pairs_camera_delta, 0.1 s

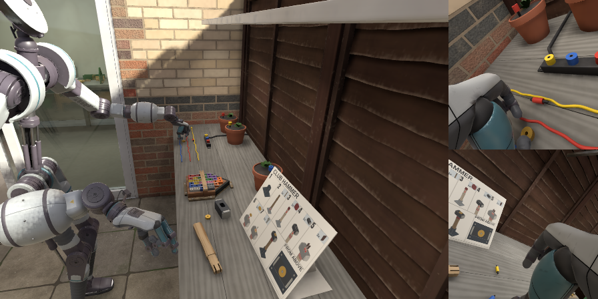R -185 306 808, 41 89 20, 84 -28 -46, 36, tips 22 19 153, 22 96 155, 8 54 93. L -309 -87 2016, -2 90 43, -47 37 -80, 19, tips 24 -30 133, 25 -86 135, 9 -54 93. Base. Camera 1571, 2 -91 -42

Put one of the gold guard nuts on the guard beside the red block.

R: position x=+0 y=+0 z=+0 grip=+1 thumb thumb_x=+0 thumb_y=+0 thumb_z=+0 middle middle_x=+0 middle_y=+0 middle_z=+0 | L: position x=-3 y=+15 z=+11 rotation rx=+0.1 ry=+0.1 rz=-0.1 grip=+1 thumb thumb_x=+0 thumb_y=+0 thumb_z=+0 index index_x=+0 index_y=+0 index_z=+0 middle middle_x=+0 middle_y=+0 middle_z=+0 | base forward=+0 left=+0 turn_left=+0.0
